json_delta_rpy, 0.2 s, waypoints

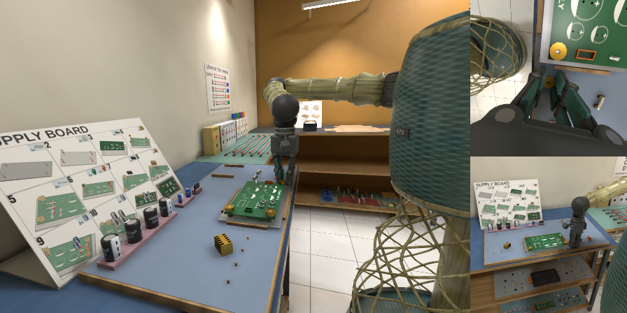R 516 -63 43, 0 0 -100, 91 -42 0, 18. Base. Camera 627 648 300, 7 -97 -24, -100 -6 -5

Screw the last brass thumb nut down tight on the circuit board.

{"arm": {"position": {"x": 1.0, "y": 0.1, "z": 11.8}, "rotation": {"roll": 0.0, "pitch": 0.0, "yaw": 5.5}, "grip": 0.11}, "base": {"forward": -0.1, "left": 0.0, "turn_left": 0.0}}
